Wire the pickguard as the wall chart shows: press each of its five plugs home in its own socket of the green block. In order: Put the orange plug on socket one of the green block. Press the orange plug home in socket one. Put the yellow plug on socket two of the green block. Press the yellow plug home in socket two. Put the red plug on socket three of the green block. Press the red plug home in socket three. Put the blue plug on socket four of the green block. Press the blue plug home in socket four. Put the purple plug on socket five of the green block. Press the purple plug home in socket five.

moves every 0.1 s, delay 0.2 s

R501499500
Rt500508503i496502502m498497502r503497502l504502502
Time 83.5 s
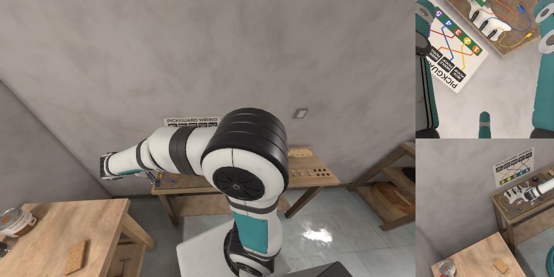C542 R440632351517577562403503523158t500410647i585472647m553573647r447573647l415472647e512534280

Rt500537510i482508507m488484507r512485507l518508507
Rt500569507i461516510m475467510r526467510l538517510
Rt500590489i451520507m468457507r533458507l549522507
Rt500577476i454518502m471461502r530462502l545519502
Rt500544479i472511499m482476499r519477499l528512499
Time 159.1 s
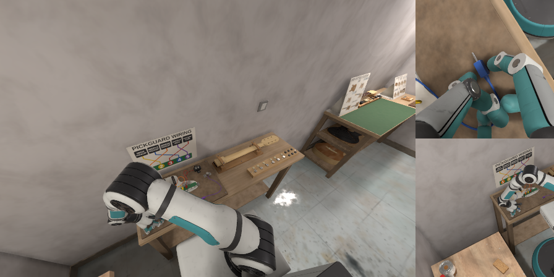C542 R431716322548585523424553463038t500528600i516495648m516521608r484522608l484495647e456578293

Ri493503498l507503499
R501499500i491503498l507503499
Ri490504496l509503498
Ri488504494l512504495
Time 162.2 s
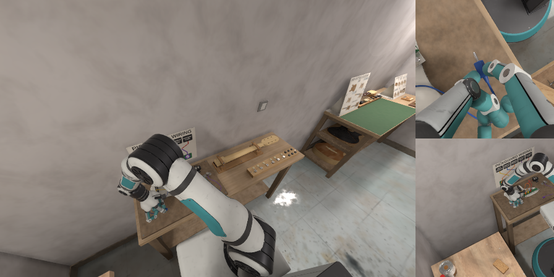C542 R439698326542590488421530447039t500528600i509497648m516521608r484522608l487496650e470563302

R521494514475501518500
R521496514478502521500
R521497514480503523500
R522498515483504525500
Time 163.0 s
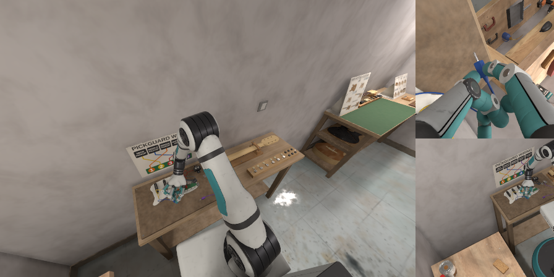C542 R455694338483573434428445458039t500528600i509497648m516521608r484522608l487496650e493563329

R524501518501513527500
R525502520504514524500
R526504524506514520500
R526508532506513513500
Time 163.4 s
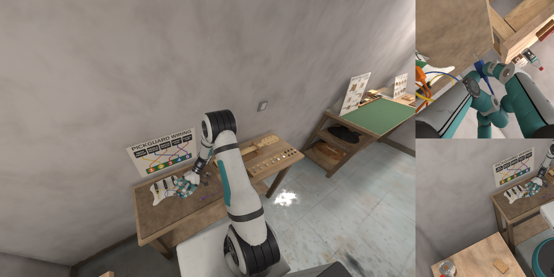C542 R463694346444556439450418471039t500528600i509497648m516521608r484522608l487496650e509567339

R524510539506511506500
R515511538505507502500
R505512532505503501500
R498510523504500500500
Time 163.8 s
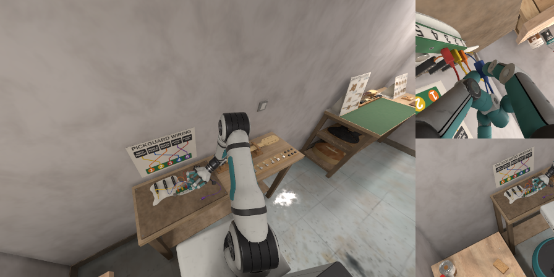C542 R473698361425550456459413472038t500528600i509497648m516521608r484522608l487496650e523573346

R495507516503499500500
R495505510503499500500
R496503506
R499501500501500500500
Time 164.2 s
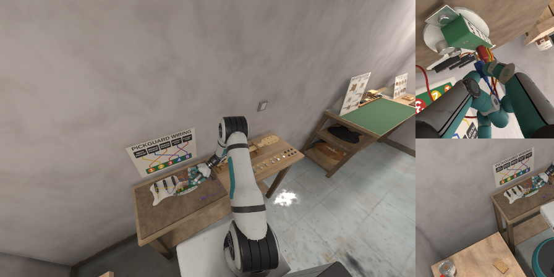C542 R472702371425551458460415467039t500528600i509497648m516521608r484522608l487496650e524579350

R502499495
R504499493
R504499492
R503499495
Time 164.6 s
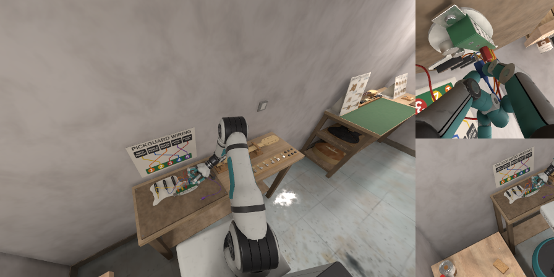C542 R472703371425552459460415466038t500528600i509497648m516521608r484522608l487496650e523580350

hold
hold
R500501498501498502500
R499502498501498503500
R499502499501499502500
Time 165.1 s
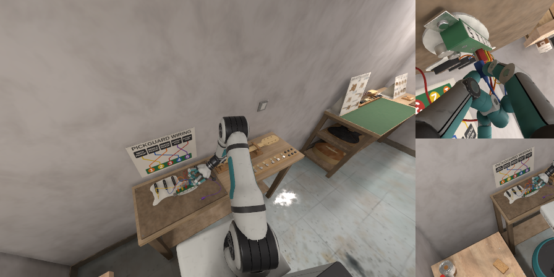C542 R473703370425552459460415466039t500528600i509497648m516521608r484522608l487496650e524579350

R500501499
R501502499
R501503499
hold
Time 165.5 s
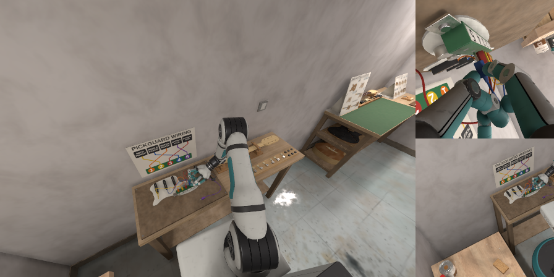C542 R472704369424550458463414464038t500528600i509497648m516521608r484522608l487496650e524581351

hold
hold
hold
hold
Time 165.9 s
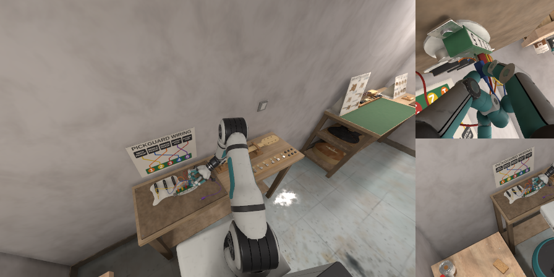C542 R472705369424550458463414464039t500528600i509497648m516521608r484522608l486497650e524582351

R500500499
hold
hold
hold
hold
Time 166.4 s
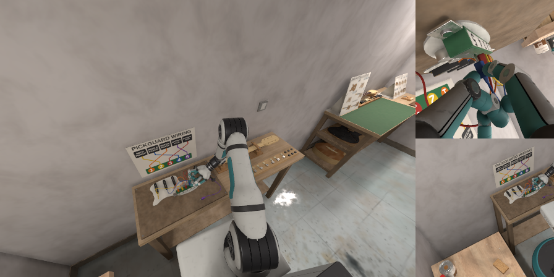C542 R472705369424550458463414464038t500528600i509498648m516521608r484522608l486497650e524582351

R501501499
R500502499
R500502499
R500503499
R500503499
R500503499
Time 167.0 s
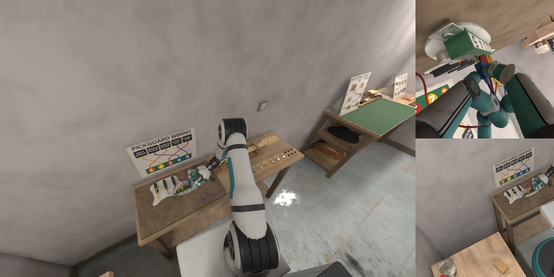C542 R472706370424550458463414464039t500528600i508499647m516521608r484522608l486498650e524582352

hold
R500502498
R500502498
hold
